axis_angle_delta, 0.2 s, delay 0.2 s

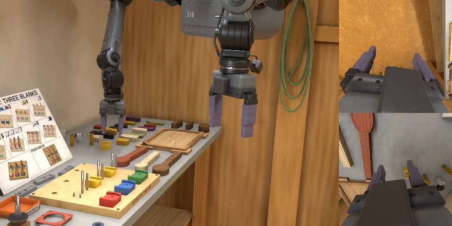R 130 -487 958, 0 0 -100, 77 -64 0, 56. L 317 378 1194, 0 0 -100, 0 -100 0, 94. Base. Camera 1069 1159 1456, -58 -78 -22, -81 59 4

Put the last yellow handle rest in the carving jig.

right position: -2.4 -8.4 -1.5; rotation: -0.04 -0.11 0.99 3.4
left rotation: 1.00 0.07 -0.03 0.1
base: 0.0 0.0 0.0
